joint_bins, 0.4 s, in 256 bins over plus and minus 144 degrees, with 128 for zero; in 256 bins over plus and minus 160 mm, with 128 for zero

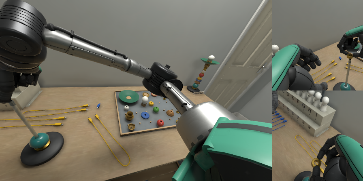R joints 102 30 -69 109 63 -82 85, 528 49 270, 0 40 -92, 100 0 0, 8, tips 17 31 106, 18 62 108, 7 45 63, -10 43 56, -22 42 51. L joints 76 47 -23 81 108 -88 -4, 563 210 326, -22 -57 -79, -73 63 -26, 39, tips 15 -20 124, 21 -74 125, 4 -74 125, -12 -75 122, -27 -77 109. Torso joints 165. Base. Head -41 24. Camera 172 -60 474, 58 -60 -55, -64 -76 15

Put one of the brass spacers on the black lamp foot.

127 129 128 129 127 128 128 0 128 128 128 128 128 128 128 128 128 128 128 128 128 128 128 128 128 128 128 128 128 128 104 128 128 128 128 128 128 128 128 128 128 128 128 128 128 128 128 128 128 128 128 128
